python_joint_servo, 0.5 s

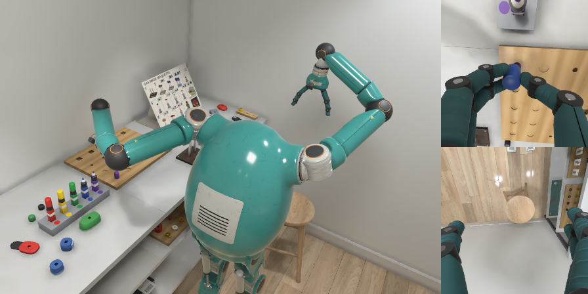R joints 115 51 -52 99 119 -115 -6, 362 -89 1232, 0 0 -100, 0 100 0, 126, tips 0 -75 146, 12 74 147, -12 74 147. L joints -66 27 77 112 -94 101 40, -137 597 946, 2 -5 -100, -2 100 -5, 11, tips 0 14 144, 12 -14 146, -12 -15 146. Torso joints 474. Base. Camera -1047 -433 1896, 74 39 -55, 52 -85 9
right.servo_j([2.013, 0.895, -0.899, 1.727, 2.073, -2.015, -0.099])
right.gripper.move(0.126)
right.move_thumb(0.000, -0.075, 0.146)
right.move_index(0.012, 0.074, 0.147)
right.move_middle(-0.012, 0.074, 0.147)
left.servo_j([-1.146, 0.472, 1.348, 1.961, -1.642, 1.767, 0.690])
left.gripper.move(0.011)
left.move_thumb(0.000, 0.014, 0.144)
left.move_index(0.012, -0.014, 0.146)
left.move_middle(-0.012, -0.015, 0.146)
torso.move(0.474)
base.move(0.000, 0.000, 0.000)

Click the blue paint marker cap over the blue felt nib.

right.servo_j([2.014, 0.895, -0.899, 1.728, 2.074, -2.015, -0.098])
left.servo_j([-1.155, 0.353, 1.481, 1.722, -1.705, 1.873, 0.309])
left.gripper.move(0.000)
left.move_thumb(0.000, -0.010, 0.133)
left.move_index(0.012, 0.003, 0.138)
left.move_middle(-0.012, 0.007, 0.136)
